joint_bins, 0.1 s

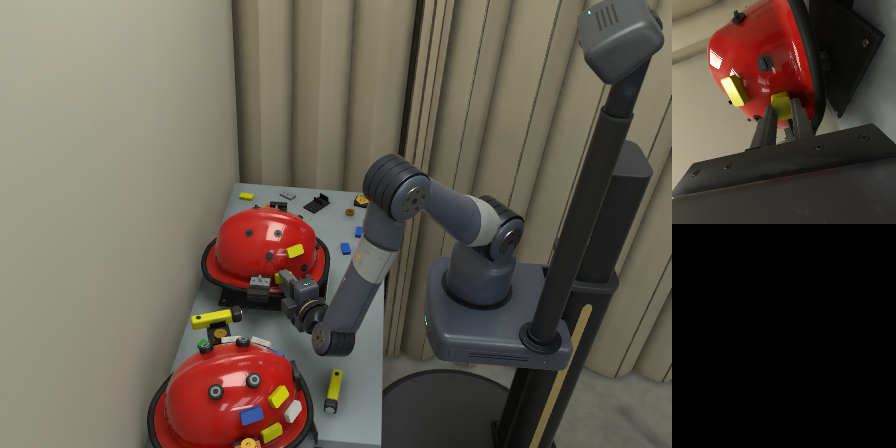R joints -40 59 95 -80 86 66, 499 81 119, 53 -83 -13, -4 13 -99, 21. Torso joints 495. Base. Camera 362 1166 1125, 2 -79 -61, -100 -7 5

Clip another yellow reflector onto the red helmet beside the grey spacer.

129 128 128 127 128 128 0 128 128 128 128
